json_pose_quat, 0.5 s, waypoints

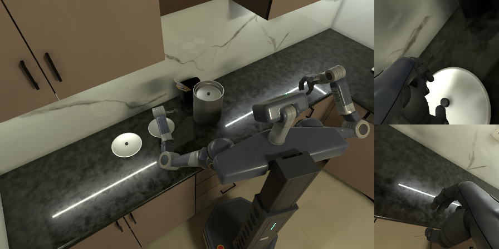R 397 -413 339, 0 0 -100, 100 0 0, 32, tips 15 23 124, 24 71 126, 7 70 125, -10 40 66, -21 39 59. L 637 389 63, 0 0 -100, -100 7 0, 30, tips 15 -16 107, 16 -78 108, 6 -44 74, -10 -41 66, -21 -39 59. Base. Camera -465 487 1321, 63 -15 -77, -26 -97 -2
{"right": {"position": [0.397, -0.413, 0.339], "rotation": [0.000, 0.706, 0.708, 0.000], "gripper": 0.032, "thumb": [0.015, 0.023, 0.124], "index": [0.024, 0.071, 0.126], "middle": [0.007, 0.070, 0.125], "ring": [-0.010, 0.040, 0.066], "little": [-0.021, 0.039, 0.059]}, "left": {"position": [0.637, 0.389, 0.063], "rotation": [0.002, 0.682, -0.731, 0.001], "gripper": 0.030, "thumb": [0.015, -0.016, 0.107], "index": [0.016, -0.078, 0.108], "middle": [0.006, -0.044, 0.074], "ring": [-0.010, -0.041, 0.066], "little": [-0.021, -0.039, 0.059]}, "base": [0.000, 0.000, 0.000]}

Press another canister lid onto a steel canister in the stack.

{"right": {"gripper": 0.033, "little": [-0.021, 0.039, 0.060]}, "left": {"position": [0.636, 0.408, 0.036], "rotation": [0.000, 0.692, -0.722, -0.002], "ring": [-0.010, -0.040, 0.065], "little": [-0.022, -0.039, 0.059]}}
